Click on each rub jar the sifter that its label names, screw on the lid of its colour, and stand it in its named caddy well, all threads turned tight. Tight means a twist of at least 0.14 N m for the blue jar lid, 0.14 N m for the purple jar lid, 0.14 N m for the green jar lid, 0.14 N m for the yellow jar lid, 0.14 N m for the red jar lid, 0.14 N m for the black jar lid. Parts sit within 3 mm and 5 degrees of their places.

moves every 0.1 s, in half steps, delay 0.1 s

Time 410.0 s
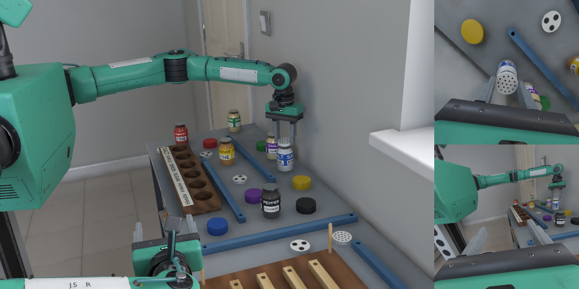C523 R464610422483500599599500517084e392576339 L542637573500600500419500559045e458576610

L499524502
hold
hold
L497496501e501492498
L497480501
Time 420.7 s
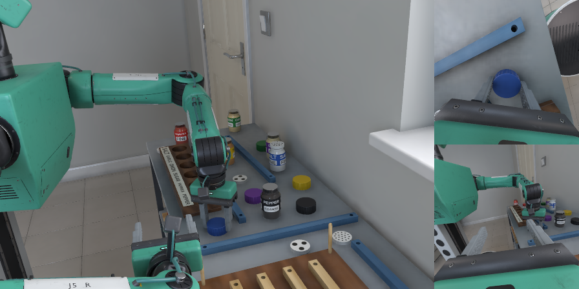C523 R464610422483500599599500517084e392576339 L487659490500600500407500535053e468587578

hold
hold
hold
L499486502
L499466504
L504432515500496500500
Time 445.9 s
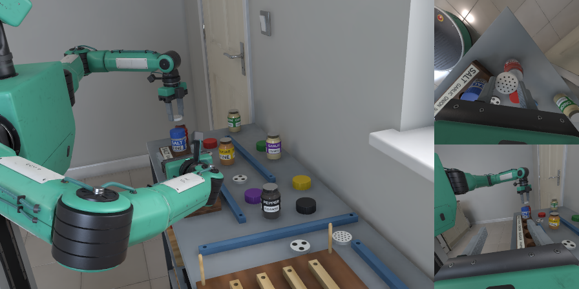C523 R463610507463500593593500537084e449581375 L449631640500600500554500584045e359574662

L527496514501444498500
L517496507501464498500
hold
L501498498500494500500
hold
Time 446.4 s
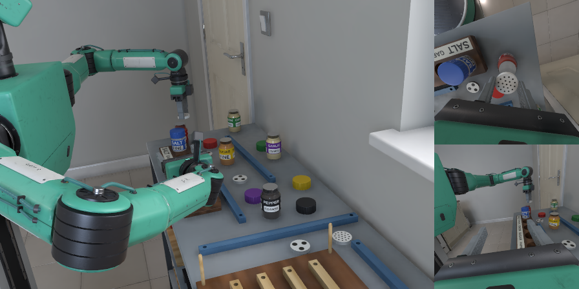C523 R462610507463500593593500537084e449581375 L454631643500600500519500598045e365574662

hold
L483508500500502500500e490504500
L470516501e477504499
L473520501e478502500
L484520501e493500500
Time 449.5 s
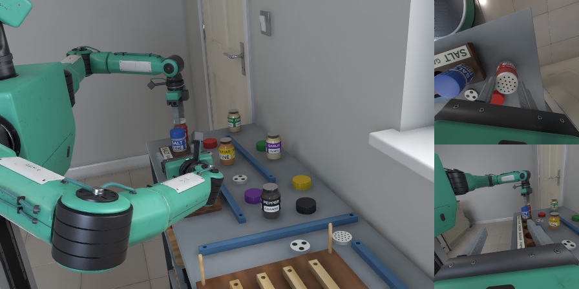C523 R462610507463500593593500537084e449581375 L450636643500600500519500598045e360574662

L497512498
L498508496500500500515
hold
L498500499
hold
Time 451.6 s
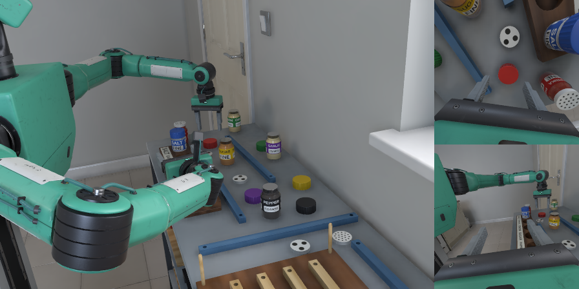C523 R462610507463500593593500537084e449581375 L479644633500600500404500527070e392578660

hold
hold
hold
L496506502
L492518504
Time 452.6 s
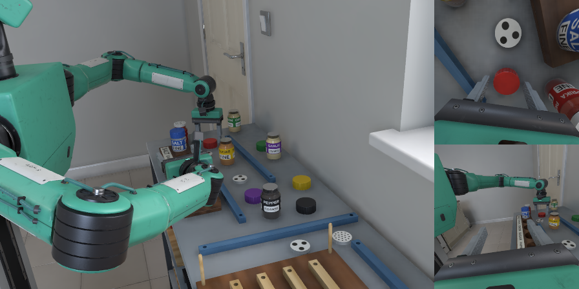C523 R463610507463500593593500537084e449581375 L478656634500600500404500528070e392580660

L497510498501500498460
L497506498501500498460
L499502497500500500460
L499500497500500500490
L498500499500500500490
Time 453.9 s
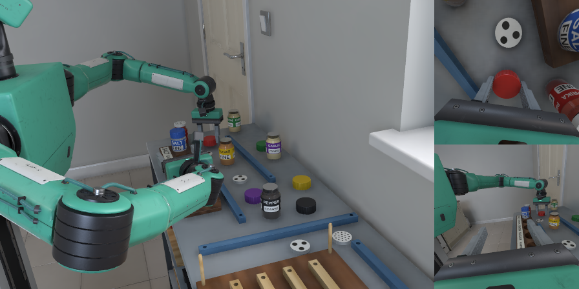C523 R463610507463500593593500537084e449581375 L478655634500600500404500528053e392580660

L491404503500492500500
L481406506500482500500
L458418515500464500500
L436438526500444500500
L412464536500422500500
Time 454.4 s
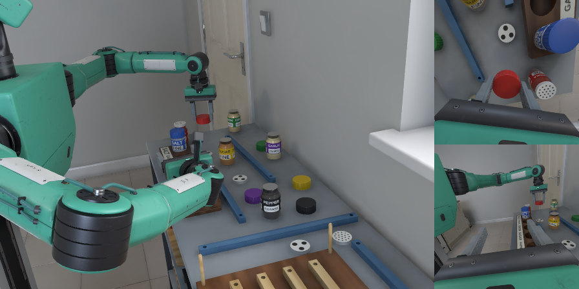C523 R463610507463500593593500537084e449581375 L472632637500600500400500509053e385577661

L398484542500408500500
L399496540500412500500
L414498533500424500500e413496496
L441498522500446500500e442502496
L464498514500466500500
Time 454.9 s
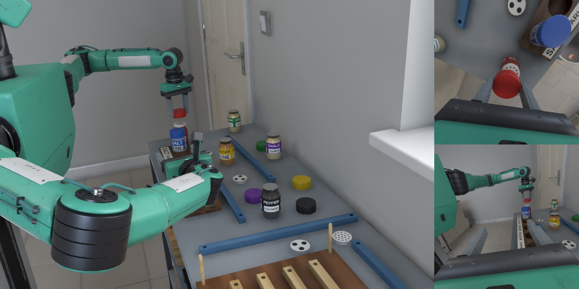C523 R462610507463500593593500537084e449581375 L448630646500600500420501440053e359574662

L484498506500484500500
hold
hold
L504500491
L511506484
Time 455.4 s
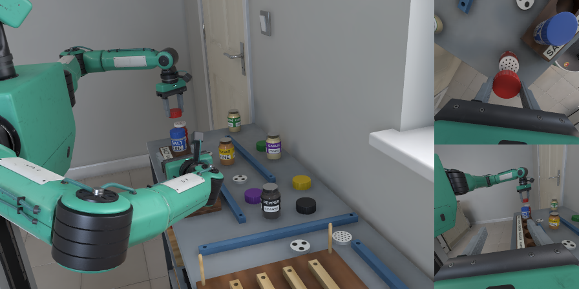C523 R463610507463500593593500537084e449581375 L445630648500600500427500432053e354574661

L519512476
L520518475
L512516482
L504510491
L498508496498490499500
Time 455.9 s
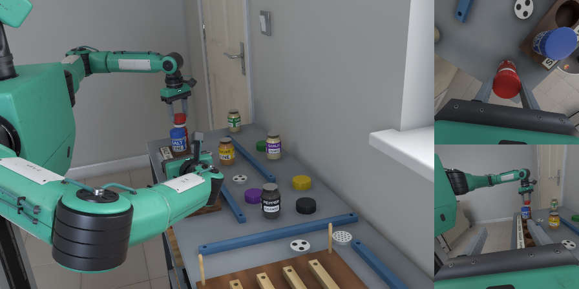C523 R463610507463500593593500537084e449581375 L450634643500600500427500432053e360574662

L498508499498478499500
L498510499500468500500
L498512499500466500500
L498508499500478500500
hold
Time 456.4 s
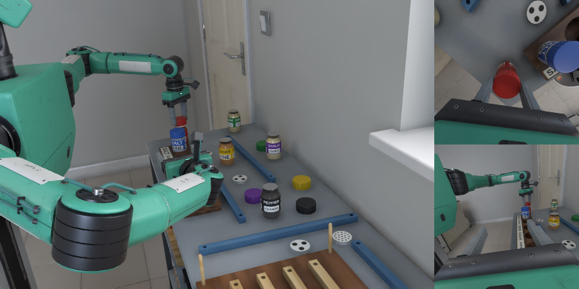C523 R463610507463500593593500537084e449581375 L450637643500600500444500417053e360574662

hold
L498506496
L498514496
L498516499500512500500
L498512499500532500500
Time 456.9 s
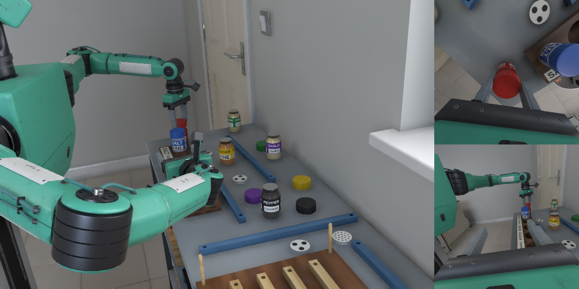C523 R462610507463500593593500537084e449581375 L450639643500600500444500417053e360574662

L498506499501564498500
L497506498501594498500
L497506498500610500500
L497506498502614501500e503506502
L496506499502614501500
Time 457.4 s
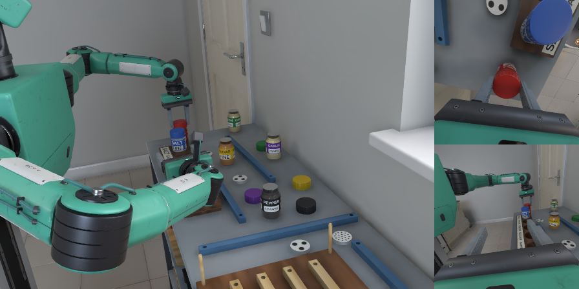C523 R462610507463500593593500537084e449581375 L450640643500600500403500475053e360573662

L496506499500612500500
L496506499500612500500
L497506501502614501500
L497506501502614501500
L497506501502612501500
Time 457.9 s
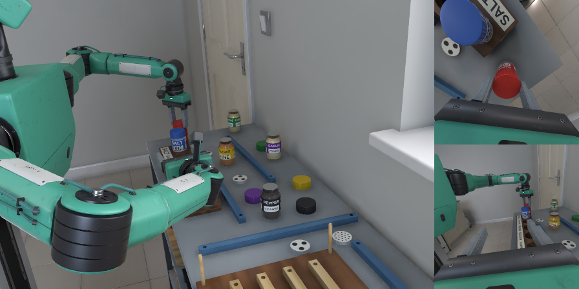C523 R462610507463500593593500537084e449581375 L450640643500600500428500569053e360574662

Re501500503 L497506501502612501500e503506499
L496506502502614501500
L496506502502614501500
L496506502502614501500
L497506501502614501500
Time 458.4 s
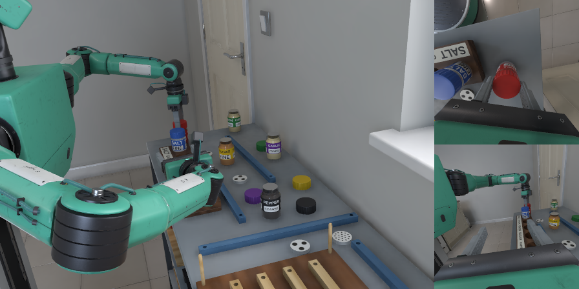C523 R462610507463500593593500537084e449581375 L450640643501600499520501598053e360574662

L497506501503614499500
L497506501503612499500
Re501500503 L497506501504612501500e504506501
L497506501504614501500
L499506502503614499500
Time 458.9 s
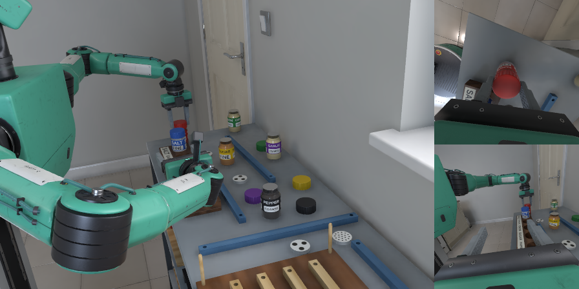C523 R462610507463500593593500537084e449581375 L450640643500600500594500534053e360574662

L499506502502614501500
L497506501502614501500
L497506501501612498500
L497506501501612498500
L498506499503614499500
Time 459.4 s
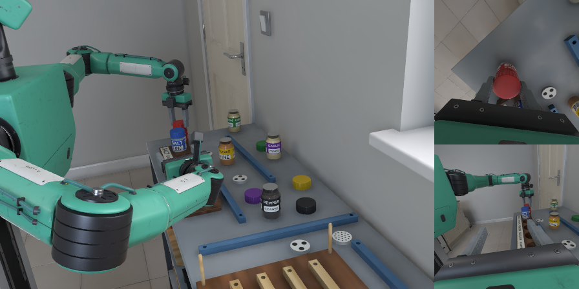C523 R462610507463500593593500537084e449581375 L450640643500600500579500438053e360573662

L498506499502612501500
L498506499500596500500
L497506501500574500500
L497506501502542501500
L497506501500516500500
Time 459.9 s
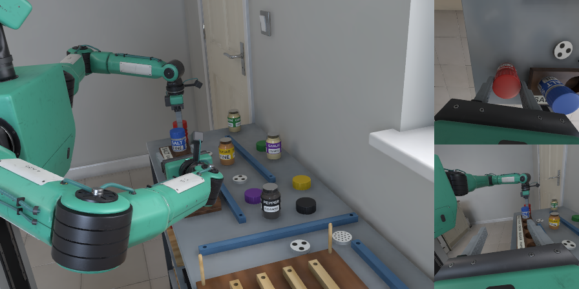C523 R462610507463500593593500537084e449581375 L450640643500600500508500400053e361573662

L497506501500504500500
hold
hold
L497500501
L497490501
L497476501
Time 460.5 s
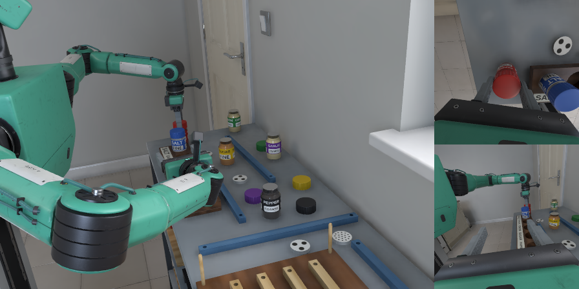C523 R462610507463500593593500537084e449581375 L450640643500600500505500400053e361573662

L497456498
L497426493501496498500
L499404487501490498500
L503390471500472500500
R500498500 L505390450500450500500
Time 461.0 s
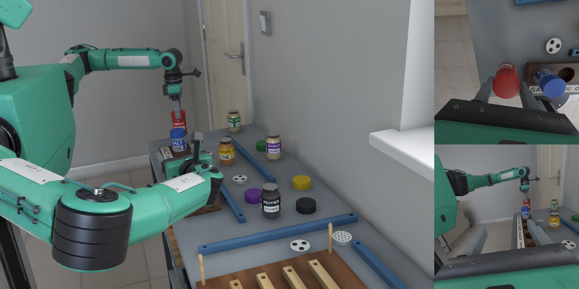C523 R462610507463500593593500537084e449581375 L450627642501600500508500400053e359572662

R503500509500498500500 L508392428500426500500
R509498523500496500500 L509398409500410500500
R518498549500494500500 L510418400498402499500
R526498571500490500500e550506578 L512440399498398499500
R526500596500488500500e559506604 L512466399498396499500
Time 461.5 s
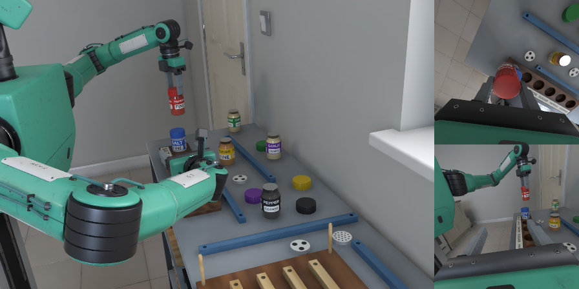C523 R465610512460500592592500540084e453581381 L452601624501600501568500427053e374574662

R521498614500488500500e560502621 L510486398498396499500
R510498623501488498500e552508628 L509496395497394501500e589502484
R497496627501490498500e541512628 L509496395498394499500e588490478
R480498624500492500500e530514623 L511496393498394499500e586472474
R462498622500496500500e521514614 L511498393498394499500e581452471
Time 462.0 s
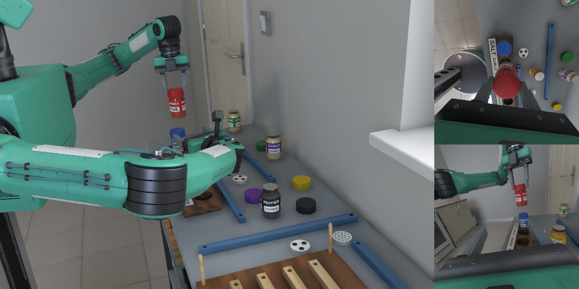C523 R470610542450500587587500550084e467583411 L456597598500600500599500513053e396575659

R450498614500498500500e512514603 L509496399498396499500e573442468
R447498602e506516589 L508496408498404499500e570450466
R453498579e502514572 L506498424498422499500e562470467
R466498552 L506500446498446499500e543482476
R481498528 L503498468498470499500e526492484
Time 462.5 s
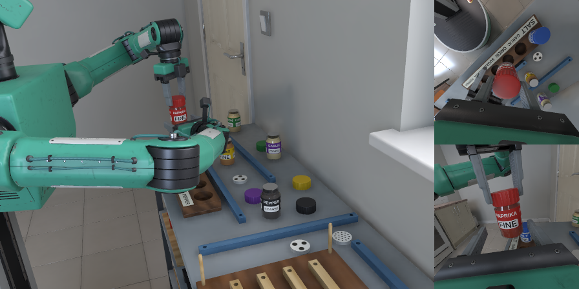C523 R459610570447500585585500553084e470586436 L458597574500600501555499584053e415563651

R490498510 L499496484500486500500
R494498501 L496496495500496500500
hold
L498498499
hold
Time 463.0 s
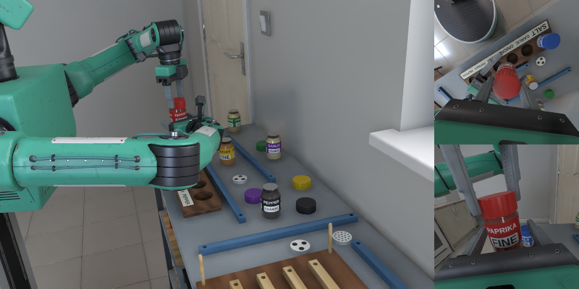C523 R457610574448500585585500552084e470587440 L459597570500600500542500591053e418562649

hold
R497498493501500498467
R497498491
R498498492
L498496499500504500500
L498496499500522500500
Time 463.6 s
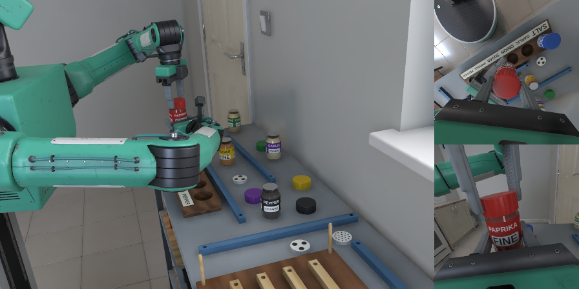C523 R457610573448500585585500552053e470587439 L459597569500600500543500590053e418562649

L498496499500548500500
L498496499503578499500
L498498499503600499500e507508497
L498498499502610501500
L500496500502614501500
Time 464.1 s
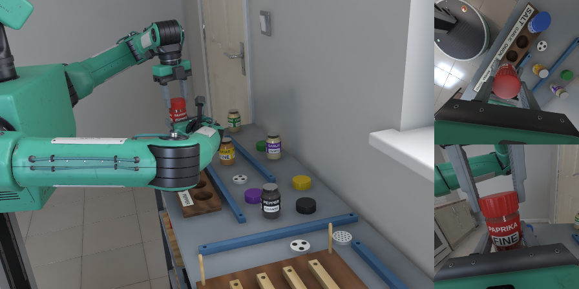C523 R457610573448500585585500552053e470587439 L459597570500600500582500557053e419564649

L500498500503614499500e503506499
L499498497501614498500
L499496497501614498500
L499496497502614501500
L499496497502614501500e504508501
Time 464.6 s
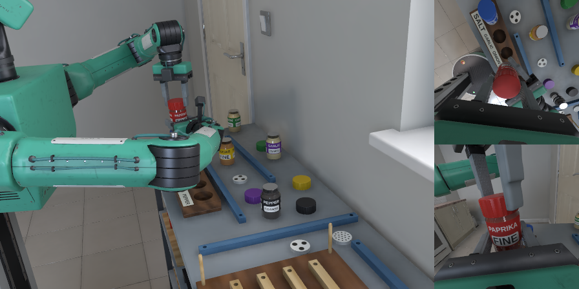C523 R457610573448500585585500552053e470587438 L459597570500600500591500459053e420566648

L498498499500614500500
L497496498501614498500
R497498498500498500497 L498496496501612498500
L499496494500598500500e507508497
L498498496502578501500
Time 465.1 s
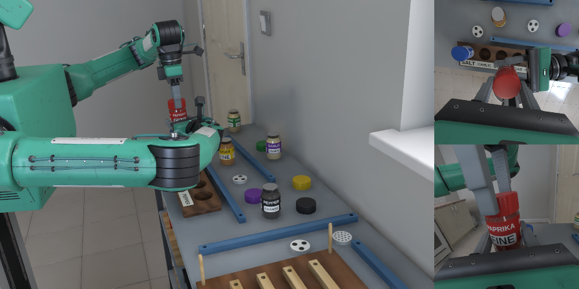C523 R457610573448500586586500552053e470587438 L459597570500600500514500401053e421569648

L497498498500546500500
L497498498500520500500
hold
hold
hold
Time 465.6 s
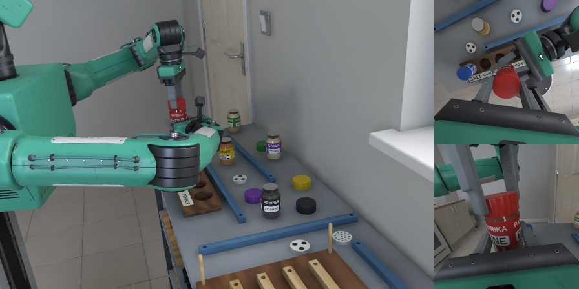C523 R457610573448500586586500552053e470586438 L460597569500600500478500402052e421570648

hold
R497496498500498500532
hold
hold
hold
R501498491
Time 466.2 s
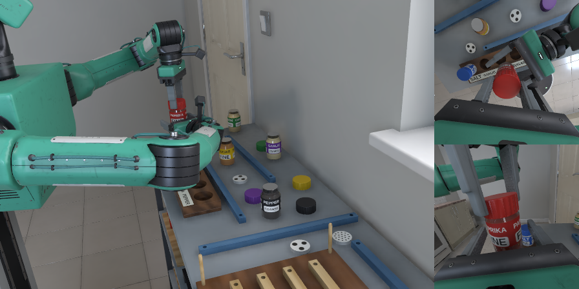C523 R457610573448500585585500552085e470586438 L460597569500600500477500403052e421570648

R508498481
R520498460 L498496492500494500500
R534498436 L499496480500486500500
R545498414 L500498458500472500500
R552498397e495488423 L502502433500454500500e553486461
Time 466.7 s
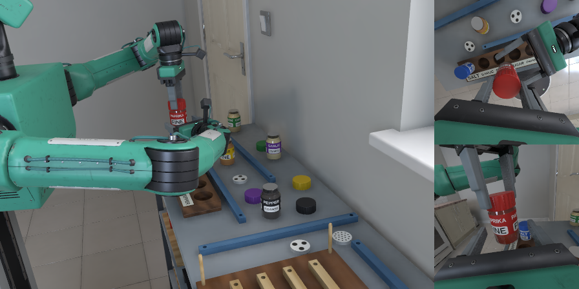C523 R462610564448500585585500552085e470586432 L460597567500600500484500401052e423569647

R550498386500502500500e489484414 L505516409500436500500e570482444
R543498381500504500500e483486408 L507536391500422500500
R531498378500506500500e477490404 L507560388498420499500
R518498376500506500500e468492398 L504580403498428499500
R503498376500508500500e458492391 L501588428498446499500
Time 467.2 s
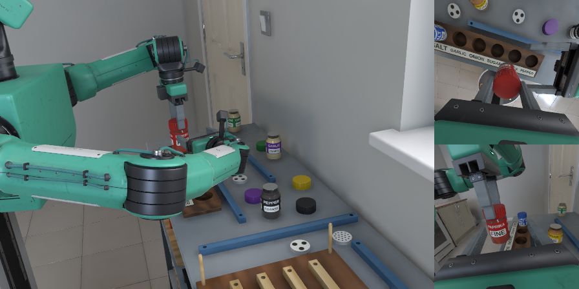C523 R473610533451500587587500549085e466582408 L462607542500600500544500410052e441567632

R490498377500512500500e447490386 L499586456498466499500
R478500378500512500500e437494386 L499572477500482500500
R468498381500512500500e428496390 L498550492500494500500
R464498390500512500500e424496399 L498528499
R462500403500512500500e425492412
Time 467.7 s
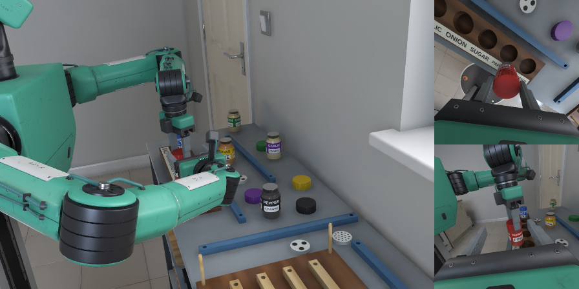C523 R469609501461500592592500539085e450580377 L463626534500600500563500422052e449575624

R467500424500510500500
R476498450500506500500
R485498475500504500500
R493500493
hold
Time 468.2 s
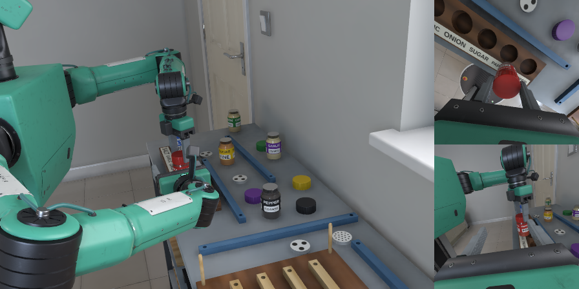C523 R463610487468500595595500532085e435579361 L463627534500600500563500422052e449576624

L497498501
hold
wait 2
R499498502 L498498503
R498498503
R498498503
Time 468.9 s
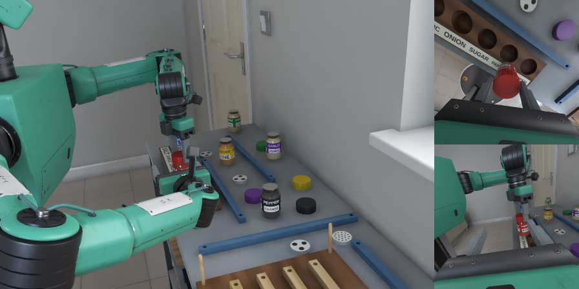C523 R463610487468500595595500532085e435579361 L463627534500600500563500422052e448576624

hold
hold
L510500510
L525504520
L537510531
